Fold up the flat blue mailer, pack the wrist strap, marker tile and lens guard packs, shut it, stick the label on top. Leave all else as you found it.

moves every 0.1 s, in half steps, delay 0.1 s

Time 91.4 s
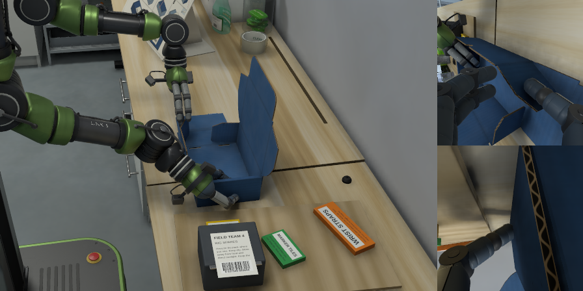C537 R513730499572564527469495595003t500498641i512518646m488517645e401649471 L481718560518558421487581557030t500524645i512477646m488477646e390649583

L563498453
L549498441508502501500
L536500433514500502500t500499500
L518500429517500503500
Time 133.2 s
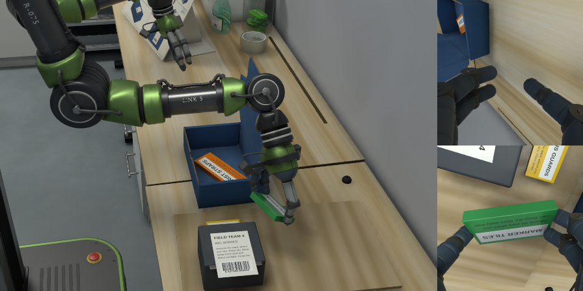C537 R530705470500600500450500587082t500450645i512552646m488545647e437649477 L477703608541568439484571569030t500524645i512477647m488477646e385653582

R407494639500484500500
R419498655501484502500
R432500668501484502500
R440502675501484502500
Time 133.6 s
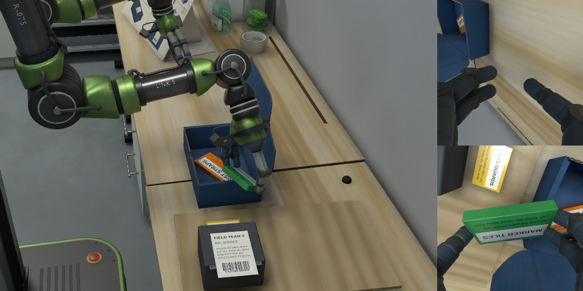C537 R516704492500600499443501582082t500450645i512552646m488545647e425652479 L477703608541568439484571569030t500524645i512477647m488477646e385653582

R447506679501484502500
R453512673503484500500
R464524633503488500500
R477532585503490500500
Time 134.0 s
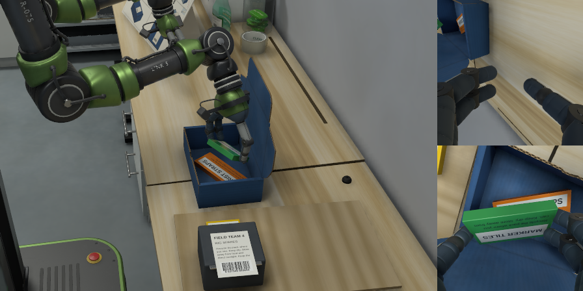C537 R509705518500600499437501577082t500450645i512552646m488545647e425652484 L477703609541568439484571569030t500524645i512477647m488477646e385653583

R489530540
L499498498
hold
hold
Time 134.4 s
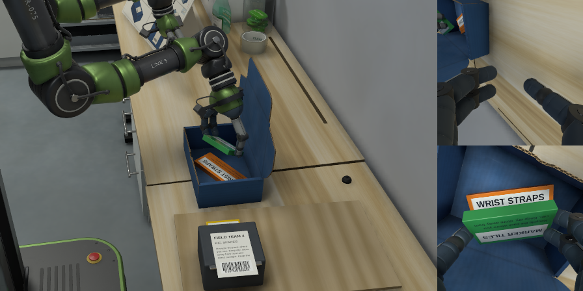C537 R507710525500600500434500575082t500450645i512552646m488545647e426651487 L477703609541568439484571569030t500524645i512477647m488477646e385653582

hold
hold
R499524498
R498550497
R498574497
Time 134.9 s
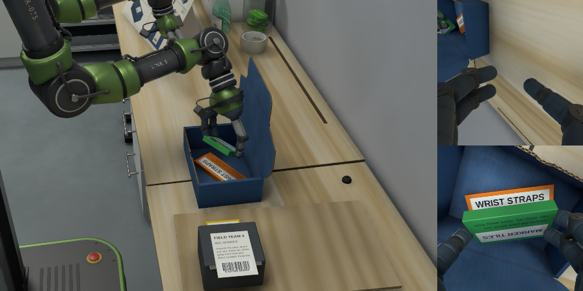C537 R507711526500600500434500575082t500450645i512552646m488545647e426651487 L477703609541568439484571569030t500524645i512477647m488477646e385653583

R498582497
R498570497
R498552497
R496530498
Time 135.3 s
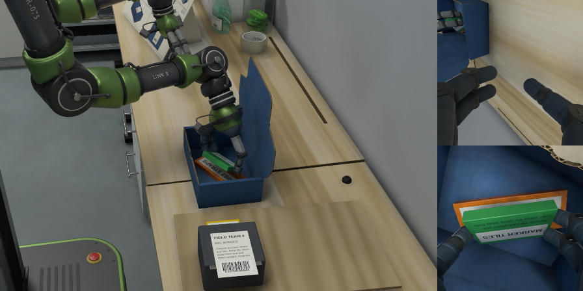C537 R507723525500600500434500575082t500450645i512552646m488545647e427651487 L477703609541568439484571569030t500524645i512477647m488477646e385653583

R497516500
hold
hold
hold
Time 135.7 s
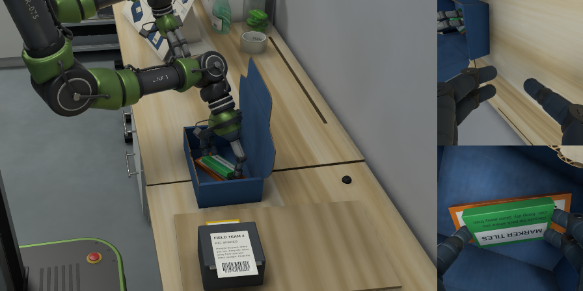C537 R507725525500600502434499575082t500450645i512551646m488545645e427651488 L477703608541568439484571569030t500524645i512477647m488477646e386653583

hold
R498510497510502483500t500508500i500491501m500496501
R495512493525502466500t500503500i500497500m500499500
R493514493537502452500t500499500i500501500m500501500
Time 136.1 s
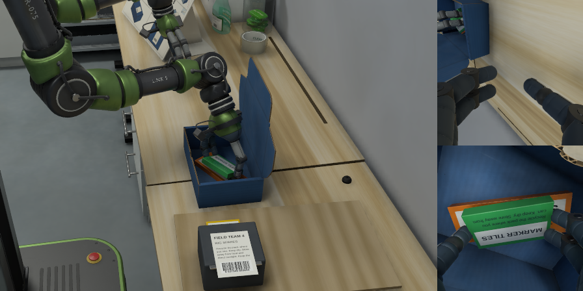C537 R507725525502600504434498575082t500449645i512552647m488546645e427651487 L477703609541568439484571569030t500524645i512477647m488477646e386653583

R493510493540500450500t500497500i500503500m500501500
R493508493531500461500t500496500i500504500m500503500
R495504496t500496500i500504500m500504500
R497494500500500497500t500492500i500508500m500516501
